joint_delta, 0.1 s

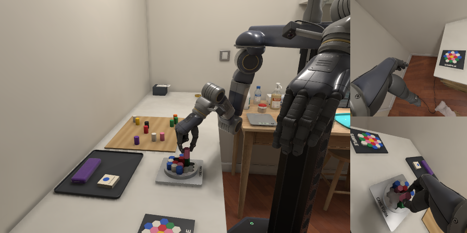R joints 44 12 -55 121 -8 -96 27, 434 -199 97, 0 0 -100, 96 -28 0, 8, tips 15 31 124, 16 63 125, 7 45 62, -10 42 56, -22 42 51. L joints 44 88 -52 89 62 -98 33, 559 240 353, 0 0 -100, -100 0 0, 96, tips 15 12 123, 21 -106 124, 4 -106 125, -13 -107 122, -28 -104 102. Torso joints 601. Base. Camera 957 401 522, -58 -74 -34, -79 62 -1

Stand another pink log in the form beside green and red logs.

R501482492500471516505492t501510497i502489497m500500500r500500500l501499500 B500500500
